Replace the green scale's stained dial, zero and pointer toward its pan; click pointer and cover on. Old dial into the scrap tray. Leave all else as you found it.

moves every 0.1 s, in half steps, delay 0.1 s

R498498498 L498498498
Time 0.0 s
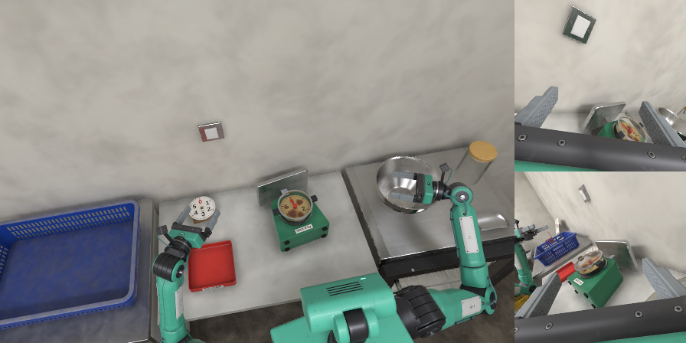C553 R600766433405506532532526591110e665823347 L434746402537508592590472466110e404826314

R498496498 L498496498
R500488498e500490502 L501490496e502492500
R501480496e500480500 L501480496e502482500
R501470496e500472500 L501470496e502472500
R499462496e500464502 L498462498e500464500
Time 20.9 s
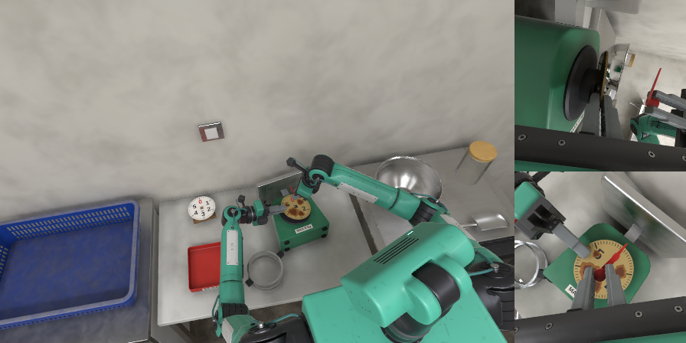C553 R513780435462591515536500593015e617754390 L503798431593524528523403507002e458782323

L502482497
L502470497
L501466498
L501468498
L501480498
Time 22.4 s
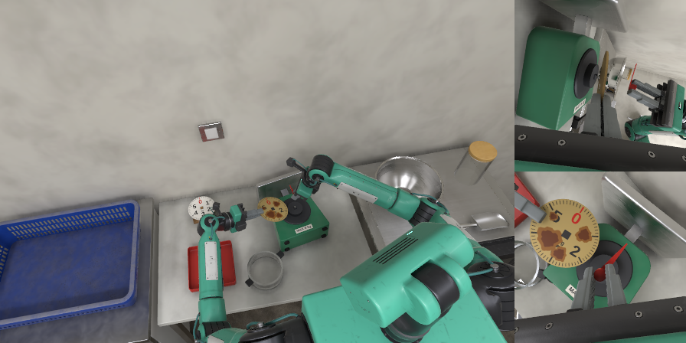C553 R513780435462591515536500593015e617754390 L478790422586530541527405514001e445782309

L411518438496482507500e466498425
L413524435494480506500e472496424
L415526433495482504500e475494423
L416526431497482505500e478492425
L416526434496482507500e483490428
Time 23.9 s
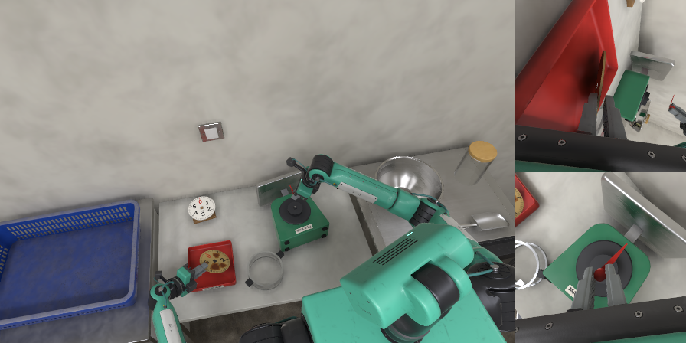C553 R513780435462591515536500593015e617754390 L424820383559545567530411534020e434779265

L504498498
L501498498499500502500
L501504498494500506500
L500508496491500511500
L500512496488500511500
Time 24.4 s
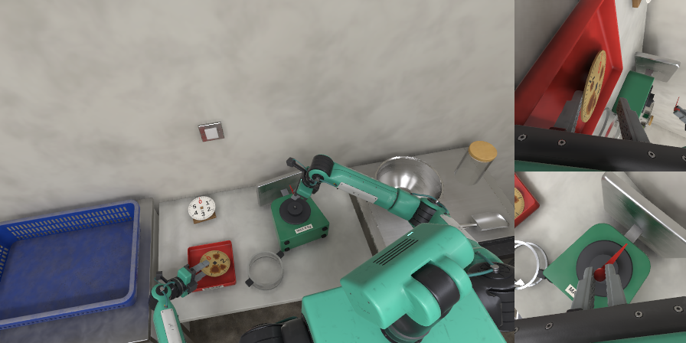C553 R513780435462591515536500593015e617754390 L424821383558548565532413536046e434779265

L499514494485500512500
L499512494485500512500
L498510496489500510500
L499504497494500506500
hold
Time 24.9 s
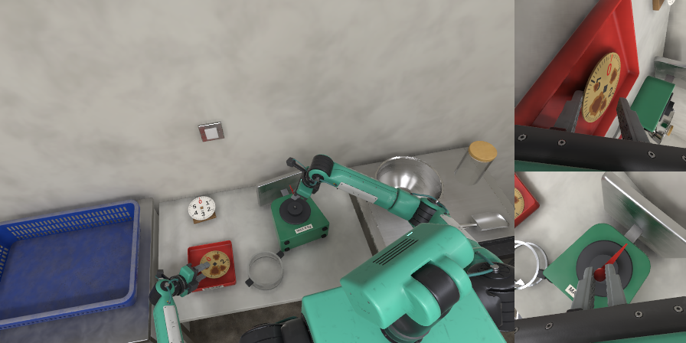C553 R513780435462591515536500593015e617754390 L423825382553561559540421546046e430776265

hold
L504498498
hold
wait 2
L489480484e498496492
L477460472500498500500
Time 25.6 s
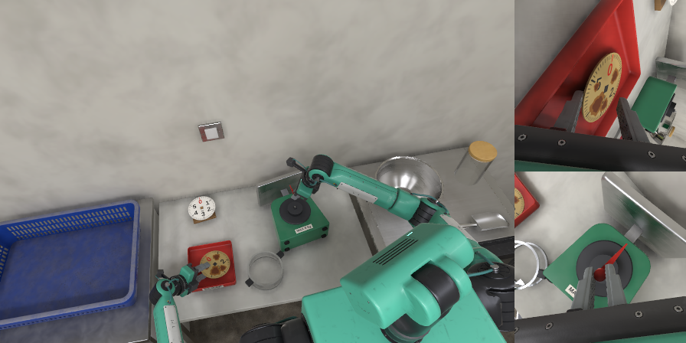C553 R513780435462591515536500593015e617754390 L423825382552561559540421546046e430776265

L476432474502494501500
L481412488503490499531
L481418526503486499500
L479438565501482498500e485500547
L475468593501484498500
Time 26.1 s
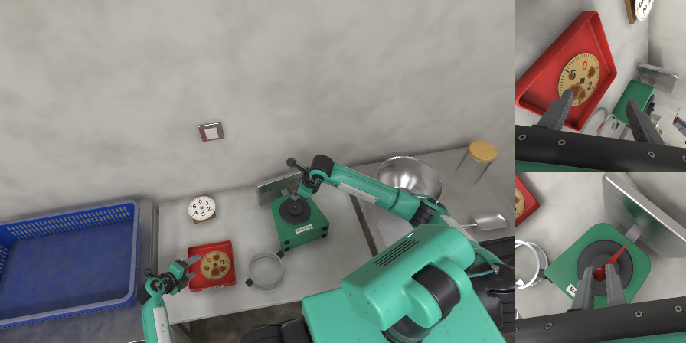C553 R513780434462591515536500593015e617754390 L417807382547561564536420548077e425770259

L473492604503486499500
R501498498 L472500605503486499500
L473500604503484499500
L472500602503484499500e510504605
L473502604502486501500e515500608
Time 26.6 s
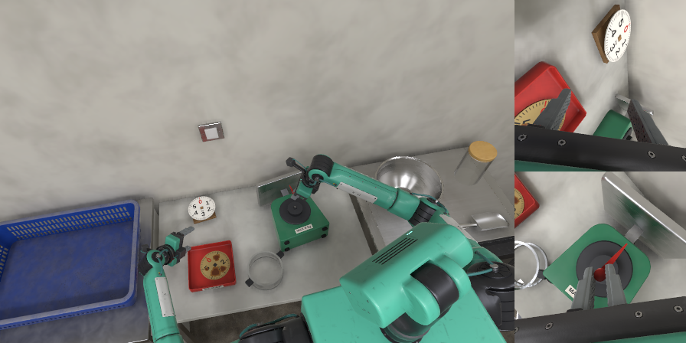C553 R512780435462591515536500593015e616754390 L409805410539559571528419552077e424772282

L475502605502486501500
L476502600502486501500
L480502582502488501500
L486500557502490501500
L493500526
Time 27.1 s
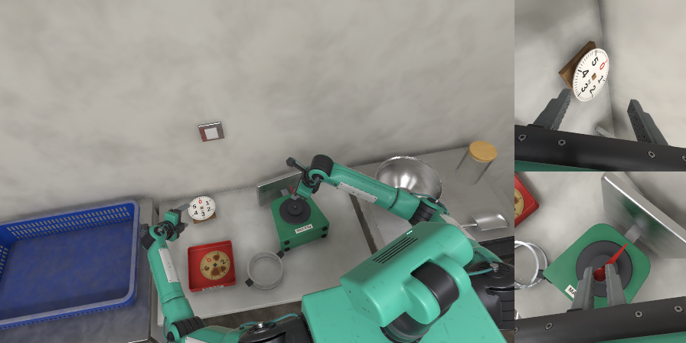C553 R512780435462591515536500593015e617754390 L402806435531557576521418553077e427770308

hold
hold
hold
L509512501507498497494
L517526503515498495500
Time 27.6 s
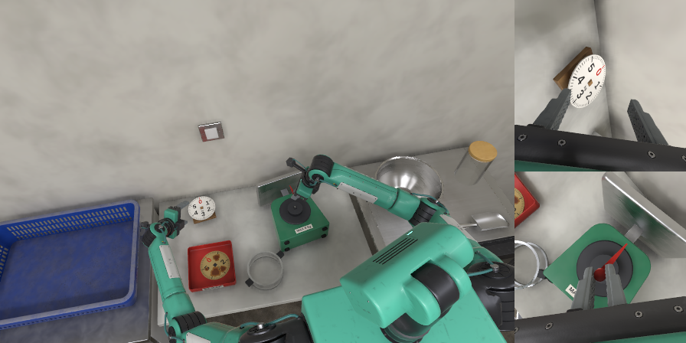C553 R512780434462591515536500593015e617754390 L402807437529557577520418553077e428769312

L526542504523498493500
L528544508526496492500
L525538516519496493500
L522520525511498497500
L517508529
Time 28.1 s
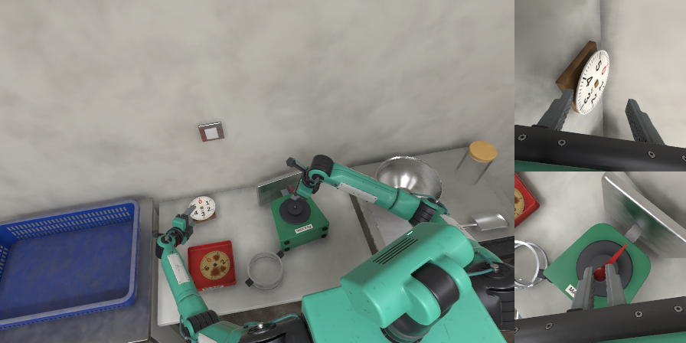C553 R512780434462591515536500593015e617754390 L407817441531540586513408538071e438775314

L512504526
L508500514500500500500
hold
hold
L501496498500500500460
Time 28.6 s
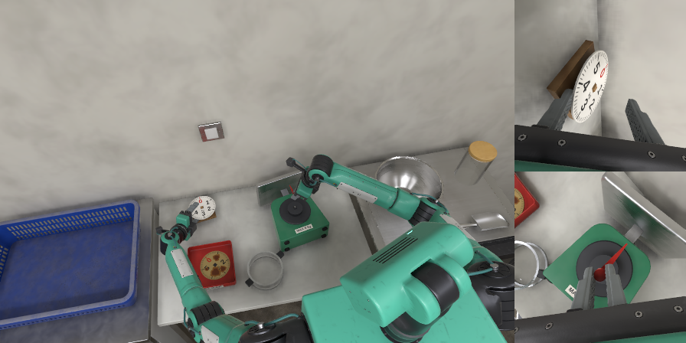C553 R512780435462591515536500593015e616754390 L410819445531539587513408537071e440774320

L501496498500500500460
L503496499500500500460
L504496498500500500460
hold
hold
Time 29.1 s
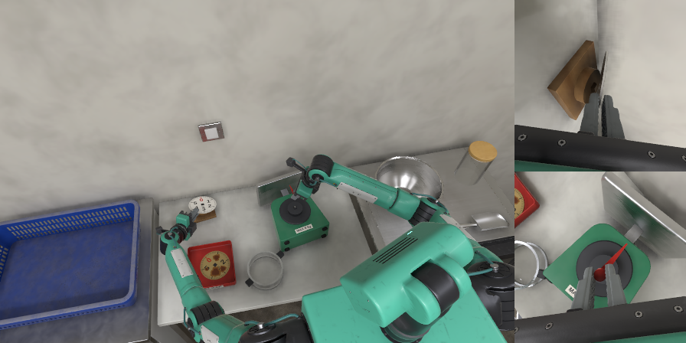C553 R512780435462591515536500593015e617754390 L410819445531539587513408537002e440774320

L501494498
L501484498
L504472498
L504468498e499502497
L504470498
